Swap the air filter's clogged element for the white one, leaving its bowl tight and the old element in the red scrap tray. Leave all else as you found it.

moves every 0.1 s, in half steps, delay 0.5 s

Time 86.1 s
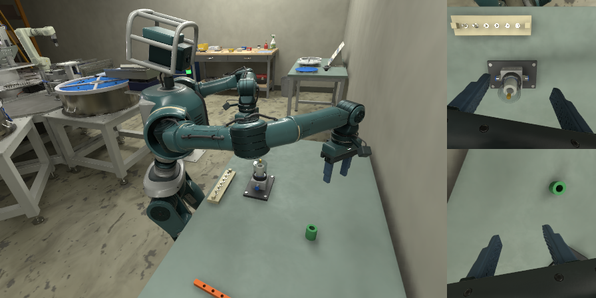C530 R585616402500600500410500456062e516562374 L520611461500600500556500583090e524564537

hold
hold
hold
hold
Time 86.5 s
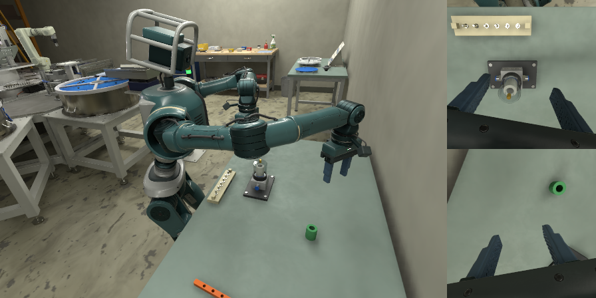C530 R585616402500600500410500456062e516562374 L520611461500600500556500583090e524564536

hold
hold
hold
hold
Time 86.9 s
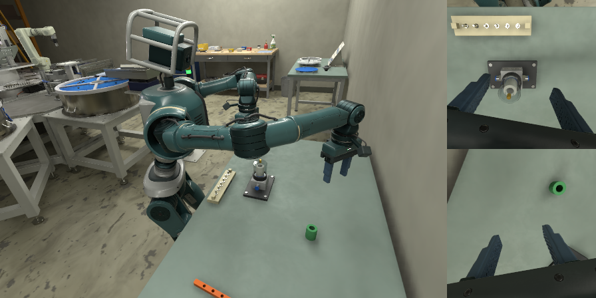C530 R585616402500600500410500456062e516562374 L520611461500600500556500583090e524564536

done
